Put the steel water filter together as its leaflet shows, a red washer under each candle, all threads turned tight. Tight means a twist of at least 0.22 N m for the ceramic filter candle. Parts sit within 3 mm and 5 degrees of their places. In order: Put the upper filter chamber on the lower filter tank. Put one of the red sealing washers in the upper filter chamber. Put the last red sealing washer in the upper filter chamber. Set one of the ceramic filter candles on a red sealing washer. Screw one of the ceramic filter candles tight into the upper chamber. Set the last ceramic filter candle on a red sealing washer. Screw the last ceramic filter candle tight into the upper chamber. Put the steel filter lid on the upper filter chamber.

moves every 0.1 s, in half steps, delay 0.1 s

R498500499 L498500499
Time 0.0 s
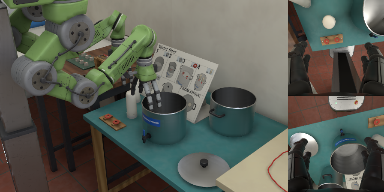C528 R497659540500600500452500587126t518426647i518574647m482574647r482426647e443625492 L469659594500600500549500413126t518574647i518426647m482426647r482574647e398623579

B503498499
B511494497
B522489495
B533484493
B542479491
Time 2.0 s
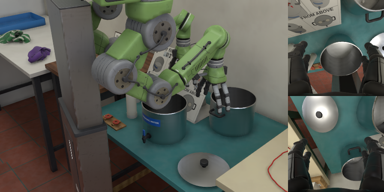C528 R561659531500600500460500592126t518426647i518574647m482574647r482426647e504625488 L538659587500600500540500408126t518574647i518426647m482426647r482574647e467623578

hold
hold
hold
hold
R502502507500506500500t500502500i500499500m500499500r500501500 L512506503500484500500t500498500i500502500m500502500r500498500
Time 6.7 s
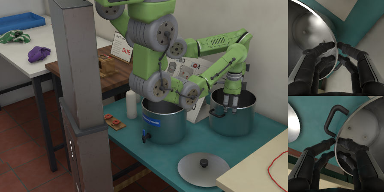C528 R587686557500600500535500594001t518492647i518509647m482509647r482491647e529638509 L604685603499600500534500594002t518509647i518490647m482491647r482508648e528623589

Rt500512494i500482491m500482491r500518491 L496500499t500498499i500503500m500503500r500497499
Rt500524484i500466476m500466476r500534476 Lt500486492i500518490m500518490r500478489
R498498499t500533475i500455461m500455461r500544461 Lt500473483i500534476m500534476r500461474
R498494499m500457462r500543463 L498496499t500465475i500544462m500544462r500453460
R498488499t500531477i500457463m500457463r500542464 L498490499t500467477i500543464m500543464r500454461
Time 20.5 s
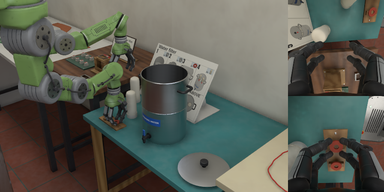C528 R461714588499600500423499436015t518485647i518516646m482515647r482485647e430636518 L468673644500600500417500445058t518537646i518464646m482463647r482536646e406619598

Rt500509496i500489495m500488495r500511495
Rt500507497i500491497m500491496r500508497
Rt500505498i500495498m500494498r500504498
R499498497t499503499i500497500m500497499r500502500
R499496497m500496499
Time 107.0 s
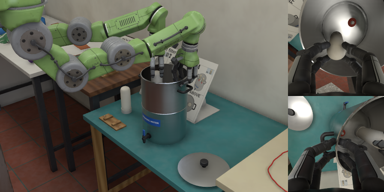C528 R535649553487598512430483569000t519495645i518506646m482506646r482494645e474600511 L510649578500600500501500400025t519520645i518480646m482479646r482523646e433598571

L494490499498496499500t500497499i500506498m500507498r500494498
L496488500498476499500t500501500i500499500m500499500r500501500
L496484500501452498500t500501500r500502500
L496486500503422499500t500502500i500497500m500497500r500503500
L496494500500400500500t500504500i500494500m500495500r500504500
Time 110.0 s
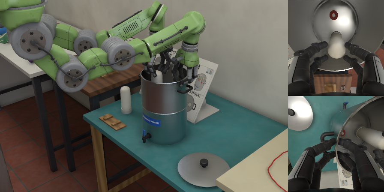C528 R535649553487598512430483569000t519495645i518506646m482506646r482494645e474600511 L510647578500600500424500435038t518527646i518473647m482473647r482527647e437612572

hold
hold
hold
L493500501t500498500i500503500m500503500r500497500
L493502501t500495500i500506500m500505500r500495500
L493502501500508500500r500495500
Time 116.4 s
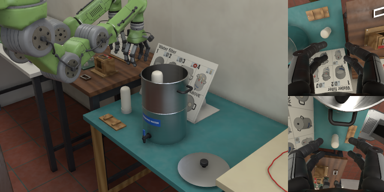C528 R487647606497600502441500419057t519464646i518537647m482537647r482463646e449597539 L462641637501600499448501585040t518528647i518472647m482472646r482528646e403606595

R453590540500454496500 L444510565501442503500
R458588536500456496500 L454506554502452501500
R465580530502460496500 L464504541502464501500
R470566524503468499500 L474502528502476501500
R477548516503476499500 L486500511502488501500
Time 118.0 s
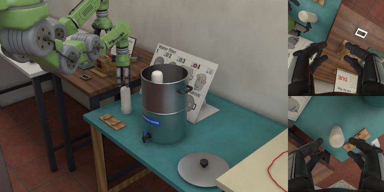C528 R471679620500600500494500400057t519464646i518537647m482537647r482463646e442607549 L447644655500600499411500545040t518528647i518472647m482472646r482528646e397609603

L500498496
hold
R499500497t500502500i500498500m500498500r500502500
R500510496t500508500i500492500m500492500r500508500
R501524494t500512500i500488500m500488500r500512500
R501534494t500512500i500488500m500488500r500512500
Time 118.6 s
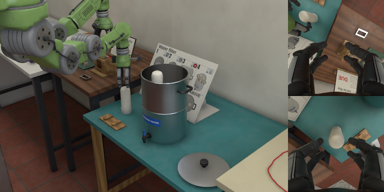C528 R471680620500600500494500400053t519466647i518535647m482535647r482465647e442608549 L447644655500600499411500545040t518528647i518472647m482472646r482528646e397609603

R500534496t500510500i500489500m500488500r500512500
R499526497t500508498i500488497m500488497r500512497
R497518497t500501500i500499500m500499500r500501500
R498508495t500501499i500497499m500496499r500503499
R498508495t500509498i500486496m500484496r500514496
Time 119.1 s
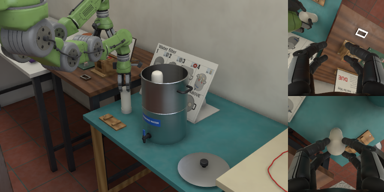C528 R472687620500600500494500400026t519480646i518522646m482522646r482479646e442609550 L447644655500600499411500545040t518528647i518472647m482472646r482528646e397609603

Rt500519493i500472489m500471488r500527489
Rt499526488i500461480m500460479r500538480
Rt499523489i500464482m500463481r500535482
R498504495t499520491i500467485m500466484r500532485
R498500495t499518492i500469486m500468485r500530486
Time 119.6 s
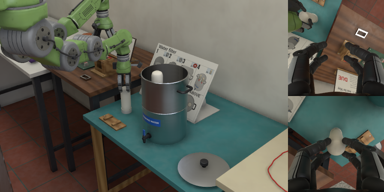C528 R472688620500600500494500400023t519483645i518522646m482522646r482479646e442609551 L447644655500600499411500545040t518528647i518472647m482472646r482528646e397609603

R498486495t499517492i500470487m500470486r500529487
R496470494502498501500t499517493i500471487m500471487r500528488
R488444488502490501500t499511496i500479492m500479492r500520493
R478428477500480500500t499509497i500482493m500481493r500518494
R466420469500472500500t499511496i500480492m500480492r500520493
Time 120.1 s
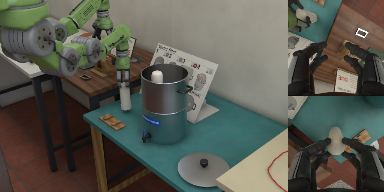C528 R470680619500600500499500400023t519482645i518521646m482521646r482479646e441610548 L447644655500600499411500545040t518528647i518472647m482472646r482528646e397609603

R460418467500470500500i500479492m500479492r500521492
R462428468498472499500t499513495i500478491m500478491r500522491
R468440473497474501500t499512495i500479492m500479492r500521492
R477454479497480501500i500480492m500480492r500520492
R483466484499486502500t500511496i500481493m500481493r500519493
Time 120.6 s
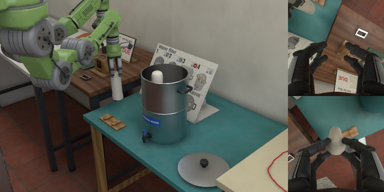C528 R461662612500600500524500403023t519482646i518521646m482521646r482479646e435608539 L447644655500600499411500545040t518528647i518472647m482472646r482528646e397609603

R490480489499492502500 L499498497
Rt499510496r500518493
Rt499510496i500482493m500482493
hold
hold
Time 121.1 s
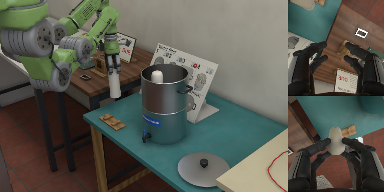C528 R460659610500600500529500404023t519482646i518521646m482521646r482479646e434606538 L447644655500600499411500545040t518528647i518472647m482472646r482528646e397609603

B498492500
B496478499
B493463499
B491453498
B489448497
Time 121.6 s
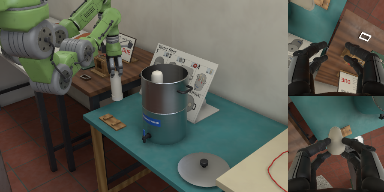C528 R463659601500600499529499404023t519482646i518521646m482521646r482479646e437606529 L451645646500600499411501545040t518528647i518472647m482472646r482528646e401609594

B490449498
B492457499
B494470499
B497486499
hold
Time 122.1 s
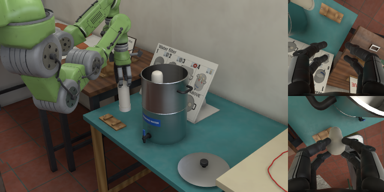C528 R473658576499600500528501404023t519482646i518521646m482521646r482479646e446606506 L461644621500600500411500546040t518528647i518472647m482472646r482528646e410609572

hold
hold
hold
hold
hold
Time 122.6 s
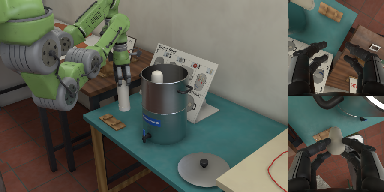C528 R472659578500600500528500404023t519482646i518521646m482521646r482479646e446606506 L460644624500600499411500546040t518528647i518472647m482472646r482528646e410609571

hold
hold
hold
R502472501500496500500 Lt500498500i500502500m500501500r500499500
R504442500500492500500 L499498493t500495500i500505500m500505500r500495500
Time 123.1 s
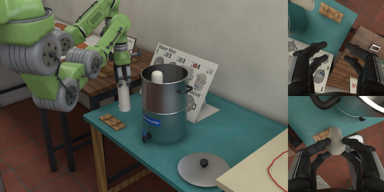C528 R473659578499600499529500404023t519482646i518521646m482521646r482479646e446606505 L460644623500600499411500546040t518528647i518472647m482472646r482528646e410609571

R507414503500486500500e510454517 L499504482500502500500t500495500
R510398507500484500500e513446525 L499510473500504500500t500495500i500505500m500505500r500495500
R513390510500482500500e517434527 L498518464500508500500t500495500i500505500m500505500r500495500
R516390514500482500500e518428530 L500524456500510500500i500505500m500505500r500496500
R523392517500480500500e522424534 L500532450500510500500t500492498i500511497m500511497r500489497
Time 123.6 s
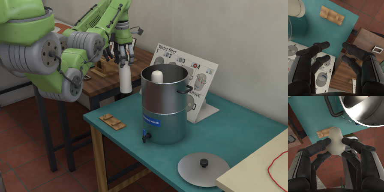C528 R476634580500600500542500409023t519482646i518521646m482521646r482479646e448593510 L460648617500600499413500550026t518520647i518479647m482478646r482521646e409612568

R531394518500480500500e527420534 L500534445500510500500t500499500i500502500m500501500r500498500
R543400517503480499500 L500534441500512500500t500501500m500500501
R557408514503478499500 L500534441500512500500
R573422497503474499500e547430518 L501536439500512500500
R586442479503474499500e551450503 L500536441500512500500
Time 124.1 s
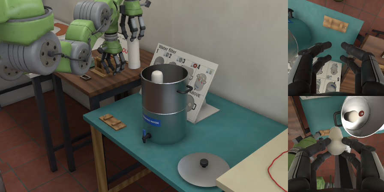C528 R487608586499600499559500419023t519482646i518521646m482521646r482479646e456571518 L461657603500600500419500558021t518519646i518482646m482481647r482518646e405621558

R593470458503476499500e551478488 L500534441499512502500i500499500
R593488443501476498500e550494476 L502534442499512502500
R588506434501476498500 L501534444500512500500
R582514433501478498500 L499530447498510499500
R570518441500480500500 L499526452498510499500
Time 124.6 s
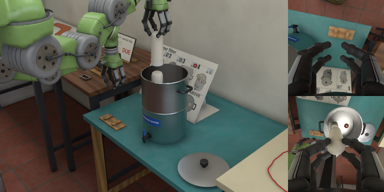C528 R513604573500600500576500435023t519482646i518521646m482521646r482479646e469564514 L462667588500600500426500567022t518519646i518481646m482481647r482518646e400630550

R557518449500484500500 L497526457500508500500
R541514461501488498500 L498520464500508500500
R528512471501492498500 L498518471500506500500
R514506484 L499512478500504500500
R501498492500498500500 L499508482500504500500
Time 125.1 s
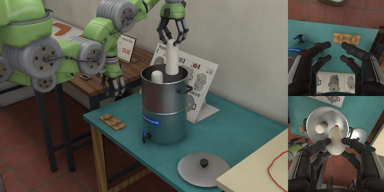C528 R526609563500600500583500445023t519482646i518521646m482521646r482479646e476567507 L462673578500600500431500572022t518519646i518481647m482481647r482518646e396636545

R497496497 L499504488
hold
hold
hold
R496520494
R497548492
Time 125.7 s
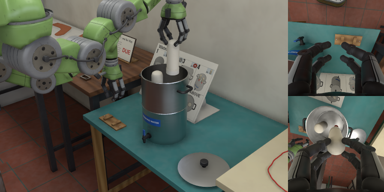C528 R526609563500600500584500445023t519482646i518521646m482521646r482479646e476567507 L462674577500600500432500573022t518519646i518481647m482481647r482518646e396637544

R497574492e501574498 Le504498502
R497584492
R496588489
R497580492
R497572492
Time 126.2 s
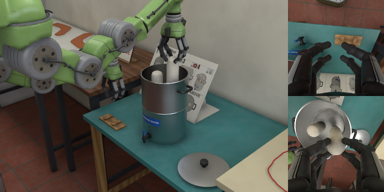C528 R526628562500600500584500445023t519482646i518521646m482521646r482479646e475585506 L462674577500600500432500573022t518519646i518481647m482481647r482518646e396636544

R496562494
R497550497
R498540499
R499526502
R497516503
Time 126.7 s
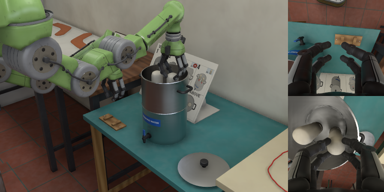C528 R526645561500600500584500445023t519482646i518521646m482521646r482479646e475597505 L462674577500600500432500573022t518519646i518481647m482481647r482518646e396636544

R497506503
hold
hold
hold
R498502499500512500500t499510497i500483494m500483494r500517494 L505490504498500499500
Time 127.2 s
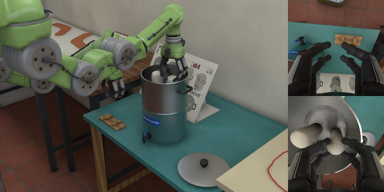C528 R526647562500600500584500445023t519482646i518520646m482520646r482479646e475598505 L462674576500600500432500573022t518519646i518481647m482481647r482518646e396636544

R498502499500526500500t499505498i500490497m500490497r500510497 L509478510
R498502499501548498500t499500501i500497500m500498500r500503500 L513468515498500499500
R498502499501572498500t499498500i500500501m500501500r500500501 L518462519497500497500
R498502499502594501500t499498500 L521456522497498497500
R496502498502608501500 L522452525497498497500
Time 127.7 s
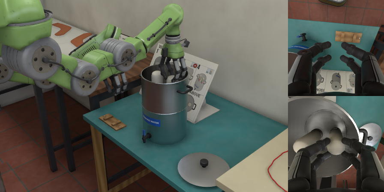C528 R525647562501600499560499420025t519480647i518521647m482521647r482479647e475600506 L465668580501600498432502573022t518519646i518481647m482481647r482518646e400632547

R497502497500614500500 L525448522497500497500
R497502497500616500500i500499499m500498500r500500499 L526446520497500497500
R497502497500618500500 L526446520497500497500
R496502498500616500500m500497500 L528450521497500497500
R496500498500616500500i500498499r500502499 L531450518497498497500
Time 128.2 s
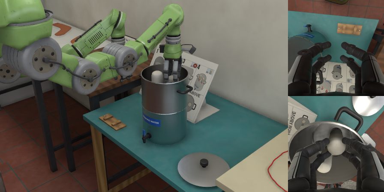C528 R526647562500600500461500408027t518479646i518521647m482522647r482479647e476604506 L472655586504600495431506573022t518519646i518481647m482481647r482518646e407621553

R496500498499616502500t500504499i500492498m500493498r500508498e503508503 L535452515498498495500e527438518
R496500498499616502500t500508498i500486496m500487496r500514496 L539456515496500494500e525436518
R496500498500616500500t500511497i500482494m500483494r500517495e503504503 L543458512496500494500e534448522
R496500498500618500500t500509497i500484495m500485495r500516495 L548464506495500496500e538460519
R496500498500616500500t500507498i500487496m500488496r500513496 L552470501496498494500
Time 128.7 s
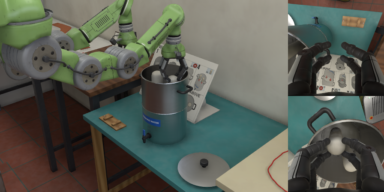C528 R526647562500600500400500491024t518481646i518521646m482521646r482480646e476607507 L482642591507599492431511572022t518519646i518481646m482481647r482518646e415606558

R496500498500616500500t500504498i500490497m500491497r500510497 L555480494496498494500
R496500498500616500500t500503499i500493498m500494498r500508498 L555490489496500494500
R496500498500616500500t500502499i500494498m500496498r500506498 L547506488498500495500
R496500498499616502500t500502500i500495499m500497499r500505499 L536520487
R496500498500616500500m500496499r500506498 L522530490499500497500
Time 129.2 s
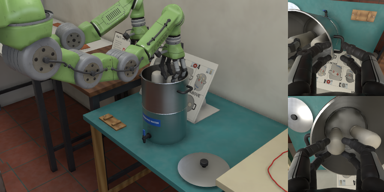C528 R526647562500600500445500584025t518480646i518521646m482521646r482479647e476609507 L497639589511599488431516571022t518519646i518481646m482481647r482518646e426602562

R496500498500616500500t500505499i500493498m500494499r500509498 L508534492499500497500
R497500497502616501500t500505498 L502532495
R497500497502612501500t500504499i500495499m500497499r500507498 L500528496
R497500497500596500500t500502499i500497499m500498499r500506498 L500520496
R496500498500572500500i500498499m500499499r500505498 L500512496
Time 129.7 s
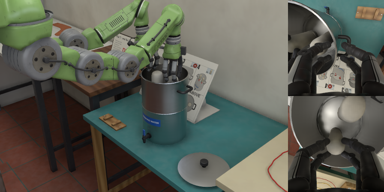C528 R526647562500600500547500588024t518480646i518520646m482520646r482479647e477610507 L500647588512598487431517571022t518519646i518481646m482481647r482518646e427608561

R496500498500540500500t500501500m500499500r500504499 L499508497
Rt500503499i500497499m500498499r500506498
Rt500506498i500492498m500493498r500510497
Rt500507498m500492498r500511497
Ri500491498r500512497
Ri500491497 L498498499
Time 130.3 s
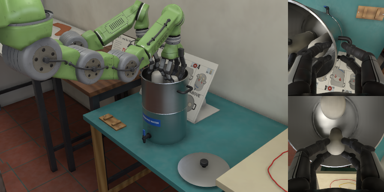C528 R526648562500600500574500567024t519480646i518520646m482520646r482479647e477610508 L501649587512598487431517571022t518519646i518481646m482481647r482518646e427609561

Rt500505498r500511497
Rt500504499i500493498m500494498r500509497 L499498502
Rt500503499i500495499m500496499r500508498
Rt500502499i500496499m500497499r500507498
Ri500497499m500498499r500506498
hold
Rt500501500i500498500m500499500r500503500 Lt500496500i500505500m500506499r500496500
R497496497t500500501i500500501m500500501r500500501 L496498498
R497494497500488500500t500499500i500501500m500501500r500499500 Lt500496500m500506500r500495500
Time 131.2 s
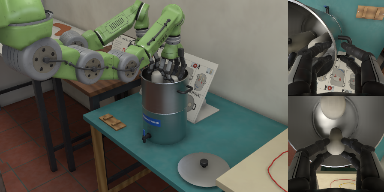C528 R526648562500600500574500567025t519479646i518520647m482521646r482478647e477610508 L501649588512598487431517571019t518517646i518483647m482484647r482517646e427609561

R497494497500466500500t500498500i500502500m500502500r500498500 Lt500496500i500505500m500505500r500495500
R495494496500438500500t500498499i500503499m500503499r500498499 Lt500496500i500505500m500504500r500495500
R495496496502412501500t500497500i500504500m500504500r500498500 Lt500496500i500505500m500505500r500495500
R496498494502396501500t500497500i500505500m500504500r500496500 Lt500496500i500505500m500505500r500495500
R498500495500392500500t500497500i500504500r500497500 Lt500496500i500505500m500505500r500495500
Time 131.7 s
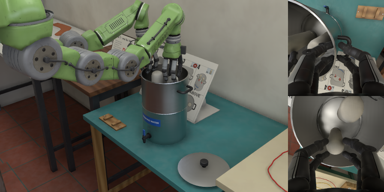C528 R525647563500600501529500596031t519476646i518523647m482524646r482476647e477609508 L501649588512598487431517571006t518511646i518490647m482491647r482510647e427609561

R498500495501392498500m500503500 Lt500496500i500505500m500501500r500495500
R495500496500390500500 Lt500496501i500501500r500499500
R497500497500390500500 Lt500499500i500503499m500503499r500497499
R497498497500392500500 Lt500487493i500521488m500523488r500479489
R497498497500392500500 Lt500475483i500538473m500539473r500463474
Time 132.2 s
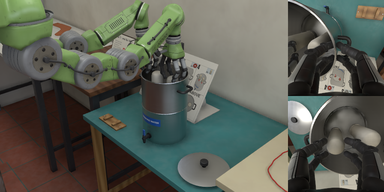C528 R525647562499600500433499574037t519474646i518527647m482527646r482473647e477608507 L501649588512598487431517571000t518507647i518492647m482492647r482508647e427609561

R497496497501390498500 Lt500468476i500546460m500547460r500455461
R497498497501392498500 Li500545462r500456463
R495498496500392500500 Lt500470478m500545461
R497496497500390500500 Lt500471479r500457464
R498498495500390500500
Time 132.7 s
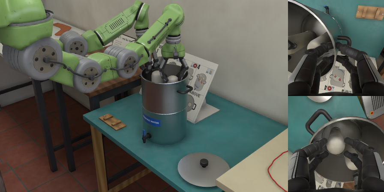C528 R525647562499600500402499482037t519474646i518527647m482527646r482473647e476606507 L501649588512598487431517571000t518505645i518494646m482494646r482505645e427609561

R497498497500392500500e502492501 Le505496502
R497498497500392500500
R497498497501390498500
R497498497501392498500
R495498496500392500500
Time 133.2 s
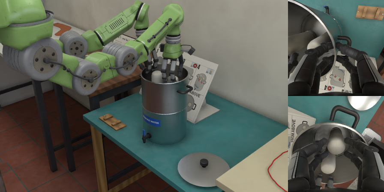C528 R526647562500600499465499406037t519474646i518527647m482527646r482473647e476603506 L501649588512598487431517571000t518505645i518494646m482494646r482505645e427609561

R497496497500390500500
R498498495500392500500
R497498497502392501500
R497500497502402501500
R497506497500418500500
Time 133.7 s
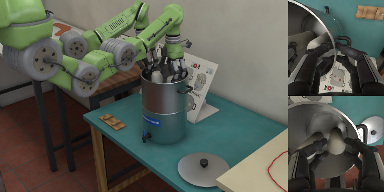C528 R525647562500600500561500421037t519474646i518527647m482527646r482473647e475599505 L501649588512598487431517571000t518505645i518494646m482494646r482505645e427609561

R497508497500446500500
R497502497500476500500
R497498497500494500500
hold
hold
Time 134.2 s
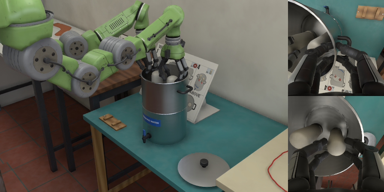C528 R525648562500600500584500445037t519474646i518527647m482527646r482473647e474597505 L501649588512598487431517571000t518505645i518494646m482494646r482505645e427609561

hold
hold
L498494495
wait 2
R498498495
hold
Rt500502501i500497500m500498501r500503500
R497502497t500504501i500495500m500496501r500505500
R497504497m500496500r500505500
R497502497500510500500t500502500i500499500m500498500r500501500 Li500545461r500458465
R497500497500522500500t500507498i500490497m500489497r500510497
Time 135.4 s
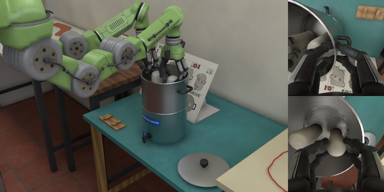C528 R525649562500600500583500445031t519477647i518524647m482525647r482476647e474598505 L501649588512599488431517571000t518505645i518494646m482494646r482505645e427609561

R497500497500546500500t500515494i500479492m500478492r500521492
R497500497500570500500t500519492i500472488m500470488r500529488 L497494497500498500500
R497500497500592500500t500516493i500474489m500472488r500526489
R495500496501606498500t499514495i500475490m500474490
R495500498501612498500t499513495m500475490r500525490 L495494496
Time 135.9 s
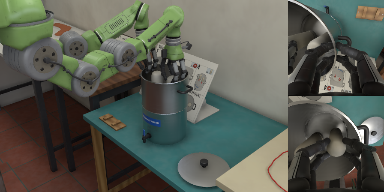C528 R526649562500600499545499411025t519481645i518522646m482523646r482478646e475600506 L500649588512599488431517570000t518505645i518494646m482494646r482505645e427609561

R495500498500614500500
R495500498500616500500i500476490 L497494497500498500500
R496500498500616500500t499512495m500476490r500524490 L497494497
R496498498500614500500
R496498500500614500500 L497494497498498499500
